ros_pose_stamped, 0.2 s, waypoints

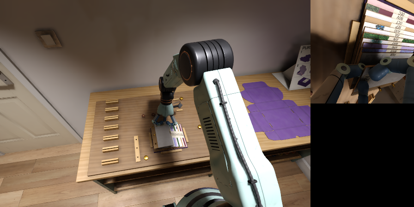R 439 88 46, -39 9 -92, -89 24 40, 22, tips 0 18 128, 16 11 105, -16 11 106. Base. Head -9 52. Camera 43 199 765, 61 -9 -78, -15 -99 0
pose: {position: {x: 0.4386, y: 0.0875, z: 0.0458}, orientation: {x: 0.598, y: -0.776, z: -0.156, w: 0.130}}
gripper: {position: 0.0218}
thumb: {thumb_x: 0.0000, thumb_y: 0.0175, thumb_z: 0.1283}
index: {index_x: 0.0159, index_y: 0.0114, index_z: 0.1052}
middle: {middle_x: -0.0161, middle_y: 0.0110, middle_z: 0.1065}
base: {forward: 0.0000, left: 0.0000, turn_left: 0.000}
head: {pan: -0.149, tilt: 0.900}

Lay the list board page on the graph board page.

pose: {position: {x: 0.4387, y: 0.0870, z: 0.0457}, orientation: {x: 0.595, y: -0.779, z: -0.138, w: 0.142}}
gripper: {position: 0.0292}
thumb: {thumb_x: 0.0000, thumb_y: 0.0290, thumb_z: 0.1113}
index: {index_x: 0.0163, index_y: 0.0093, index_z: 0.1087}
middle: {middle_x: -0.0164, middle_y: 0.0092, middle_z: 0.1082}
base: {forward: 0.0001, left: 0.0000, turn_left: 0.000}
